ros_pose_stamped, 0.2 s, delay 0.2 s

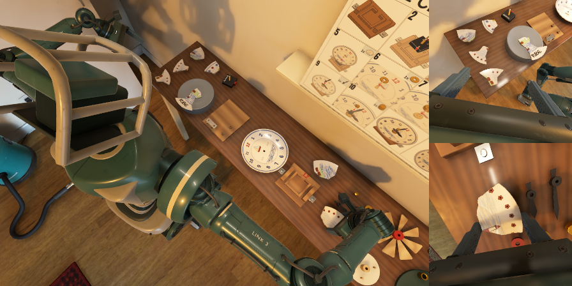R 247 -668 22, 0 6 -100, 94 -33 -2, 74. L 410 336 204, 32 -55 -77, -87 -49 -1, 110. Base. Camera 15 -349 906, 28 25 -93, 54 -84 -6
right_pose: {position: {x: 0.2469, y: -0.6676, z: 0.0225}, orientation: {x: -0.815, y: -0.578, z: -0.018, w: 0.027}}
right_gripper: {position: 0.0745}
left_pose: {position: {x: 0.4096, y: 0.3361, z: 0.2038}, orientation: {x: 0.812, y: -0.476, z: 0.294, w: 0.168}}
left_gripper: {position: 0.1100}
base: {forward: 0.0000, left: 0.0000, turn_left: 0.000}

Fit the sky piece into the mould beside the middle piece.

right_pose: {position: {x: 0.2500, y: -0.6602, z: 0.0496}, orientation: {x: -0.815, y: -0.578, z: -0.018, w: 0.027}}
right_gripper: {position: 0.0707}
left_pose: {position: {x: 0.4097, y: 0.3362, z: 0.2037}, orientation: {x: 0.812, y: -0.476, z: 0.294, w: 0.168}}
base: {forward: -0.0001, left: 0.0001, turn_left: 0.000}
